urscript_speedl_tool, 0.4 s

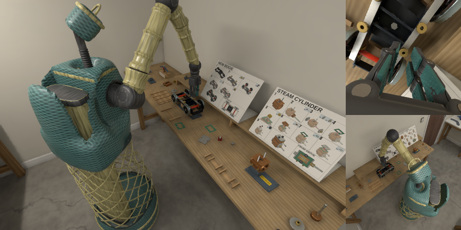R 140 744 1263, 1 100 0, 69 0 72, 24. Base. Camera 883, -2 60 80, 100 4 0

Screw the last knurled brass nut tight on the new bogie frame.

speedl(in_tool([0.000, 0.000, -0.048, 0.00, 0.00, 0.00]), a=5)
rq_move(201)
set_base([0.000, 0.000, 0.000])
